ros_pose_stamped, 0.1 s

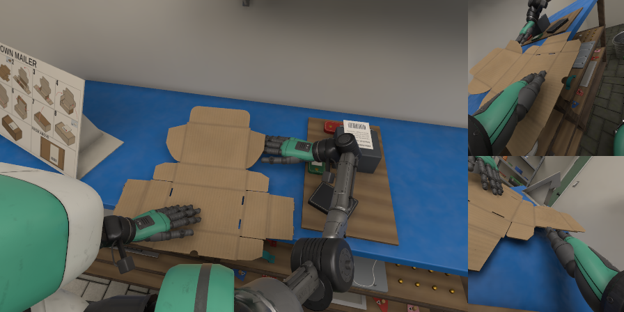R 589 -375 802, 14 33 -93, 37 85 36, 29, tips 55 104 74, 25 142 98, 4 153 101, -17 145 98, -40 122 87. L 353 -72 775, 0 -17 -99, -65 75 -13, 31, tips 55 -104 74, 27 -142 98, 4 -157 97, -18 -148 93, -40 -122 87. Base. Camera 0 -242 1513, 67 0 -74, 0 -100 0
right_pose: {position: {x: 0.5888, y: -0.3745, z: 0.8022}, orientation: {x: 0.199, y: 0.962, z: 0.181, w: 0.037}}
right_gripper: {position: 0.0291}
right_thumb: {thumb_x: 0.0551, thumb_y: 0.1038, thumb_z: 0.0743}
right_index: {index_x: 0.0249, index_y: 0.1423, index_z: 0.0984}
right_middle: {middle_x: 0.0044, middle_y: 0.1535, middle_z: 0.1014}
right_ring: {ring_x: -0.0174, ring_y: 0.1447, ring_z: 0.0976}
right_little: {little_x: -0.0399, little_y: 0.1220, little_z: 0.0866}
left_pose: {position: {x: 0.3533, y: -0.0723, z: 0.7752}, orientation: {x: 0.343, y: -0.935, z: 0.079, w: 0.028}}
left_gripper: {position: 0.0309}
left_thumb: {thumb_x: 0.0553, thumb_y: -0.1040, thumb_z: 0.0743}
left_index: {index_x: 0.0265, index_y: -0.1424, index_z: 0.0979}
left_middle: {middle_x: 0.0043, middle_y: -0.1574, middle_z: 0.0971}
left_ring: {ring_x: -0.0179, ring_y: -0.1484, ring_z: 0.0934}
left_little: {little_x: -0.0400, little_y: -0.1218, little_z: 0.0867}
base: {forward: 0.0000, left: 0.0000, turn_left: 0.000}

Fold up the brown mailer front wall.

right_pose: {position: {x: 0.5821, y: -0.3635, z: 0.8219}, orientation: {x: 0.148, y: 0.971, z: 0.188, w: 0.006}}
right_gripper: {position: 0.0299}
right_index: {index_x: 0.0271, index_y: 0.1449, index_z: 0.0954}
right_middle: {middle_x: 0.0044, middle_y: 0.1535, middle_z: 0.1013}
right_ring: {ring_x: -0.0175, ring_y: 0.1444, ring_z: 0.0978}
right_little: {little_x: -0.0403, little_y: 0.1236, little_z: 0.0841}
left_pose: {position: {x: 0.3509, y: -0.0685, z: 0.7630}, orientation: {x: 0.345, y: -0.936, z: 0.049, w: 0.046}}
left_gripper: {position: 0.0154}
left_thumb: {thumb_x: 0.0553, thumb_y: -0.1041, thumb_z: 0.0742}
left_index: {index_x: 0.0273, index_y: -0.1417, index_z: 0.0989}
left_middle: {middle_x: 0.0033, middle_y: -0.1444, middle_z: 0.1101}
left_ring: {ring_x: -0.0187, ring_y: -0.1385, ring_z: 0.1050}
left_little: {little_x: -0.0410, little_y: -0.1248, little_z: 0.0807}
base: {forward: -0.0001, left: 0.0001, turn_left: 0.000}
